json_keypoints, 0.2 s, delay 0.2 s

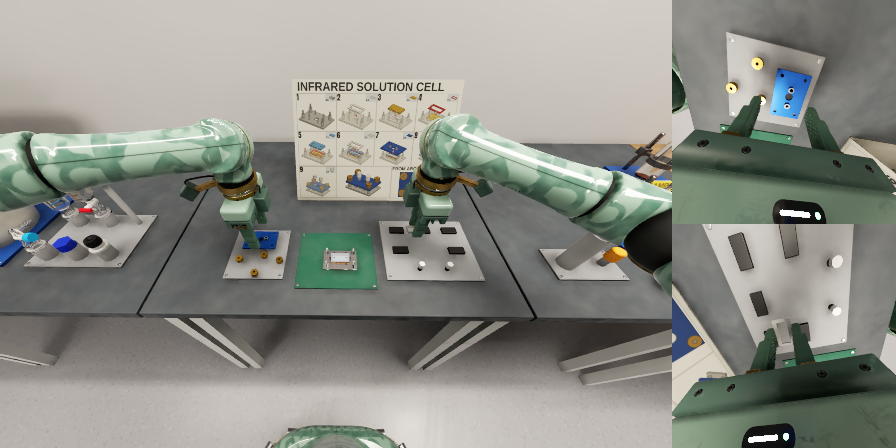R 537 -177 60, 1 -1 -100, -100 0 -1, 22. L 523 178 58, 1 -1 -100, 100 -1 1, 62. Base. Head 1 49. Camera 192 1 461, 66 1 -75, 1 -100 0
{"right": {"points": [535.5, -176.6, 179.7, 557.8, -177.3, 59.9, 515.4, -177.2, 59.5]}, "left": {"points": [522.1, 178.9, 177.7, 563.8, 177.5, 58.0, 482.2, 178.4, 57.4]}, "base": [0.0, 0.0, 0.000], "head": [0.009, 0.851]}

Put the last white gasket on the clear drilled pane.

{"right": {"points": [506.7, -87.8, 181.3, 527.3, -87.5, 61.5, 487.9, -87.4, 61.2]}, "base": [0.2, 0.2, 0.000]}
